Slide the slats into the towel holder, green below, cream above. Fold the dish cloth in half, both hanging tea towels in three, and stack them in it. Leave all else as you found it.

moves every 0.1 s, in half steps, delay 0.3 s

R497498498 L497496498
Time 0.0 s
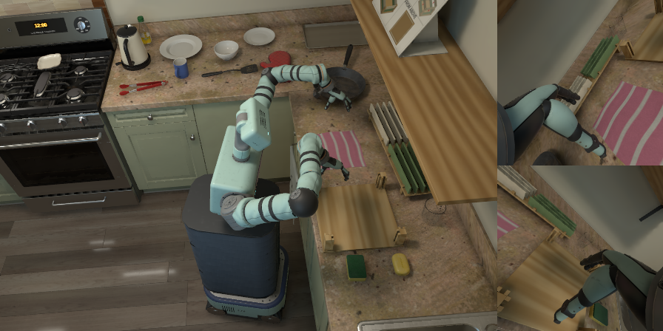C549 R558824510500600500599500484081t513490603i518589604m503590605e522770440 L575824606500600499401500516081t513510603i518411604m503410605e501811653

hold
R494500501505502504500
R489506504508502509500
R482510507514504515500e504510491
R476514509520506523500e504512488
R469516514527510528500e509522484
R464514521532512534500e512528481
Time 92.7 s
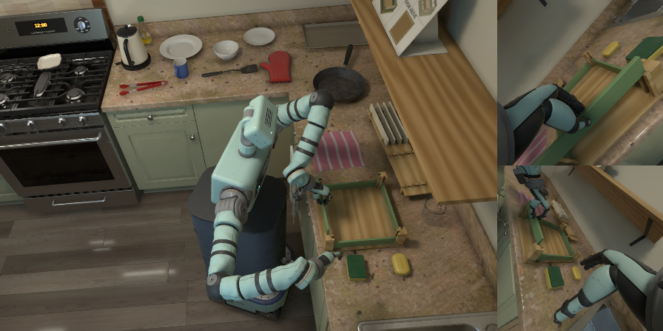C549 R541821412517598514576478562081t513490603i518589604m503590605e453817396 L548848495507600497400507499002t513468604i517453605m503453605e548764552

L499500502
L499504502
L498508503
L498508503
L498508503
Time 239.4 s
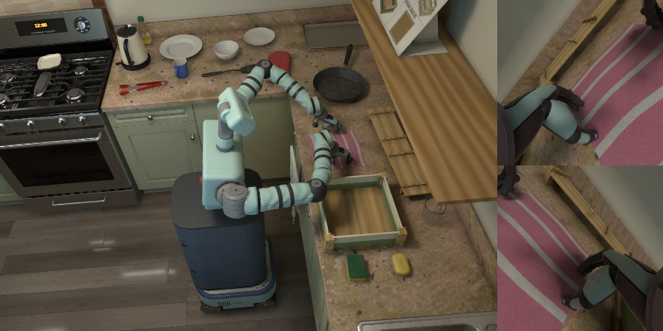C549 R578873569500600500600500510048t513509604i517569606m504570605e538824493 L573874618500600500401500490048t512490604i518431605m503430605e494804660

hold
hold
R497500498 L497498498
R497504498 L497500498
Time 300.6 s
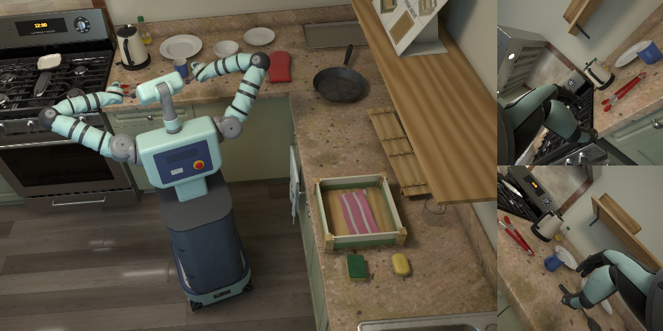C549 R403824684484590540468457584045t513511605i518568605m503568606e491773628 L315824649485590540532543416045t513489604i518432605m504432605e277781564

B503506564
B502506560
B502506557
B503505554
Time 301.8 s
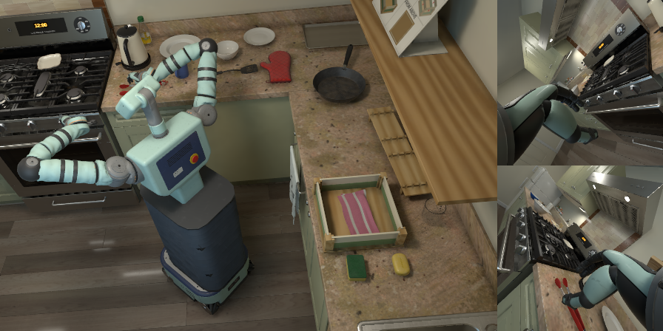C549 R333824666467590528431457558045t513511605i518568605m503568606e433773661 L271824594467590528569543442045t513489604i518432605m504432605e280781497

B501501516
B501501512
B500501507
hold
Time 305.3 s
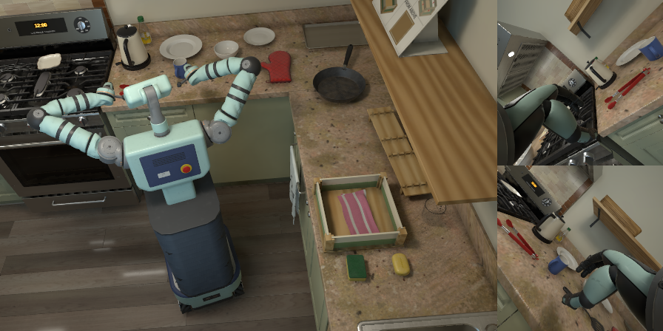C549 R403824679488590542476457587045t513511605i518568605m503568606e483773618 L312824653489590541524543413045t513489604i518432605m504432605e265781568

B500503417
B500503417
B501503415
B501503415
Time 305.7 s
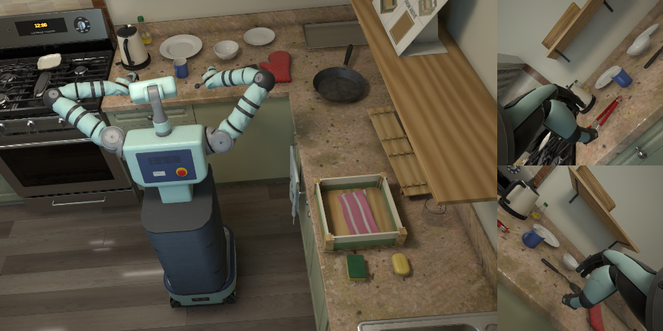C549 R435824671499590543498457590045t513511605i518568605m503568606e497773593 L339824670499590543501543410045t513489604i518432605m504432605e272781599

B500503416
B500503416
B501503417
B501503418
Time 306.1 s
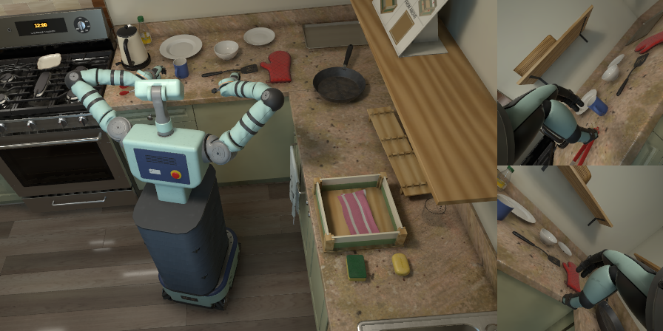C549 R463824655510590542522457587045t513511605i518568605m503568606e503773564 L371824679511590542478543413045t513489604i518432605m504432605e288781628

B500503419
B500503421
B500503424
B500503426
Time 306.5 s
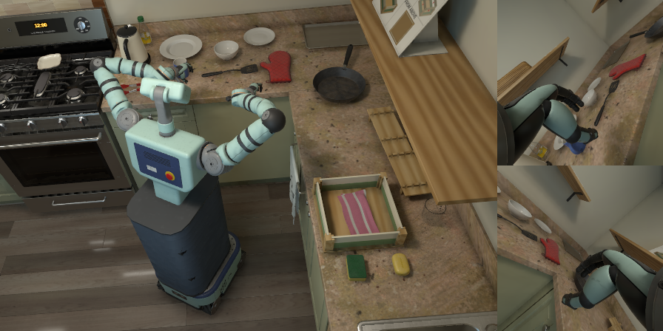C549 R487824633521590538543457579045t513511605i518568605m503568606e502773534 L404824679521590538456543421045t513489604i518432605m504432605e311781651

B500503427
B501503430
B501503433
B500502436
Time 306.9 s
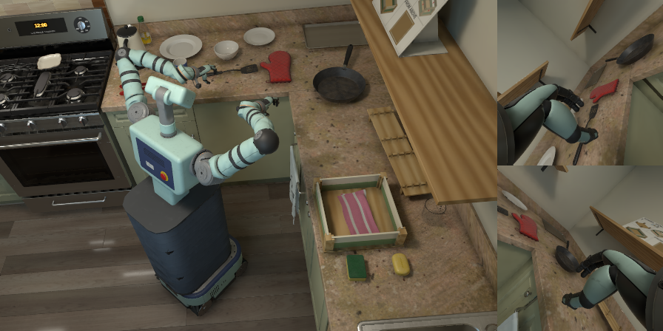C549 R501824611528590533559457568045t513511605i518568605m503568606e494773508 L430824673528590532441543432045t513489604i518432605m504432605e336781667

B500502440
B500502443
B500502446
B500502451
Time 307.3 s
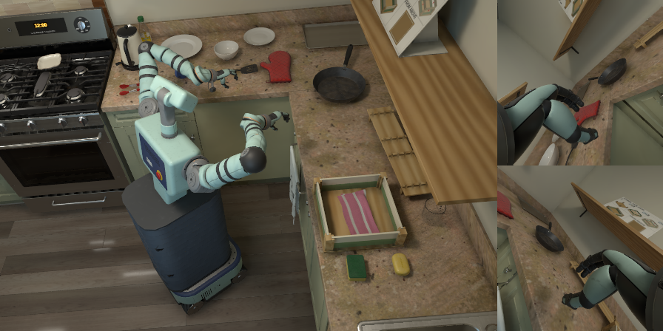C549 R511824585535590526572457554045t513511605i518568605m503568606e481773487 L454824662535590526427543446045t513489604i518432605m504432605e361781676

B500502455
B500502459
B501501463
B501501467
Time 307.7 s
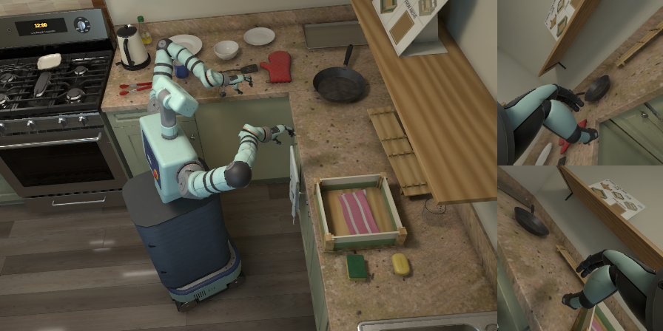C549 R515824561539590519581457539045t513511605i518568605m503568606e469773472 L474824647539590519419543461045t513489604i518432605m504432605e382781679

B500501472
B500501477
B500501482
B500501487
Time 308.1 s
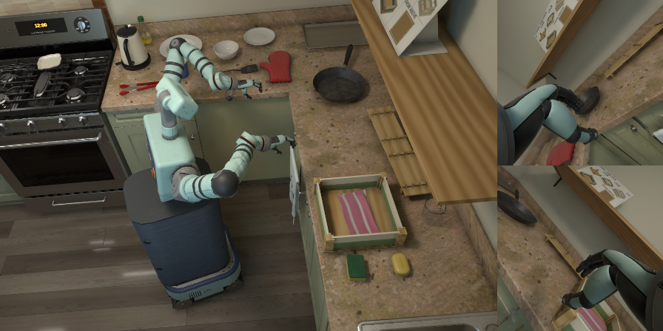C549 R515824548541590515585456530045t513511605i518568605m503568606e459773464 L483824638541590514415543470045t513489604i518432605m504432605e396781679

B500500491
hold
B499506494
B498519485
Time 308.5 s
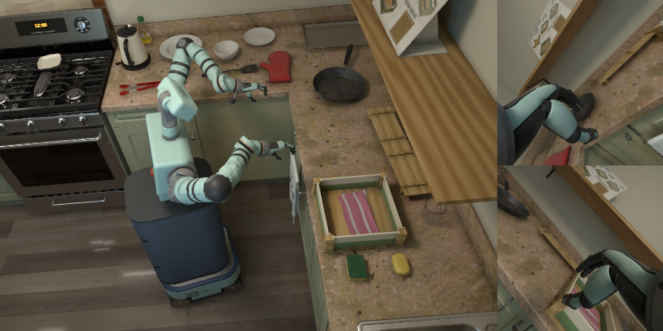C549 R514824539542590512587456524045t513511605i518568605m503568606e453773460 L489824631542590511413543476045t513489604i518432605m504432605e404781679

B497533473
B496545463
B495553456
B495556454
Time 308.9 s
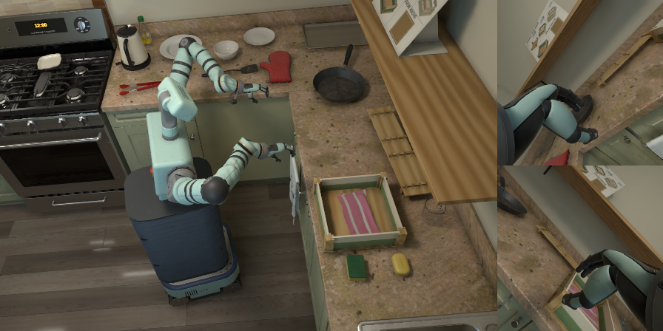C549 R514824537542590512587457522045t513511605i518568605m503568606e449773461 L490824629542590511412543478045t513489604i518432605m504432605e406781681

B496553456
B497546461
B497535470
B498520482
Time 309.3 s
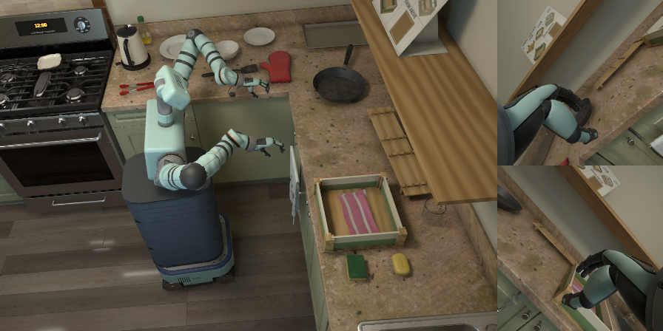C549 R502823545543590505589456510045t513511605i518568605m503568606e430773475 L491824639543590504410543490045t513489604i518432605m504432605e415782699

hold
hold
hold
hold
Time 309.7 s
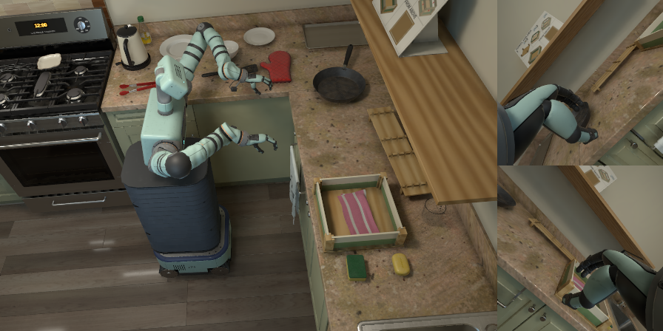C549 R496824549543590501590457502045t513511605i518568605m503568606e417773485 L494824644543590500410543498045t513489604i518432605m504432605e424781709

hold
hold
hold
hold
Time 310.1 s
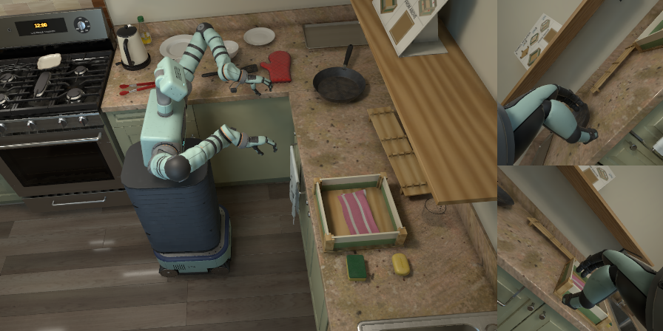C549 R496824547543590502590457502045t513511605i518568605m503568606e417773486 L494824642543590501410543499045t513489604i518432605m504432605e424781710

hold
hold
R497500500 L497500500
R499506502e500500507 L499508502e509520504
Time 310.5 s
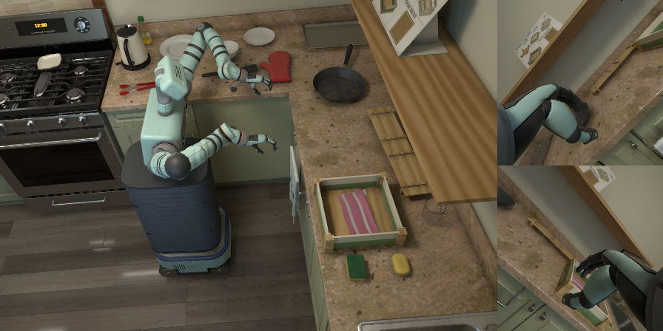C549 R496824548543590501590457502045t513511605i518568605m503568606e417773486 L494824643543590501410543498045t513489604i518432605m504432605e424781710

R500518500e499506512 L500518500e515542506
R502530501e501520508 L502530501e518556509
R502540501e505530506 L502540501499500502500e518564509
R500548500499500502500e505534506 L500548500e521566508
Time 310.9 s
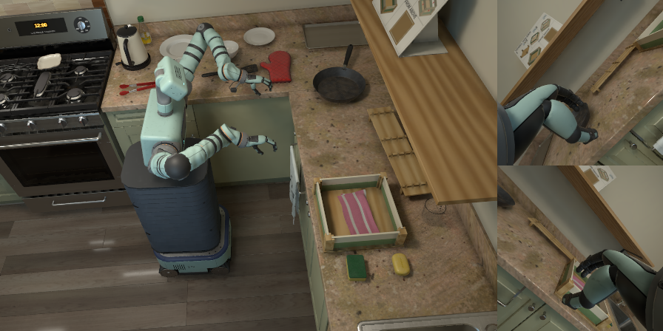C549 R496825548543590501590457502045t513511605i518568605m503568606e417773486 L494825643543590501410543499045t513489604i518432605m504432605e424783710

R498550499e508538506 L498550499e522568507
R498542499e507542500 L498544499e521564506
R498536499e507544498 L498538499e518558506
R497538500e508546496 L500544500502500501500e519558504
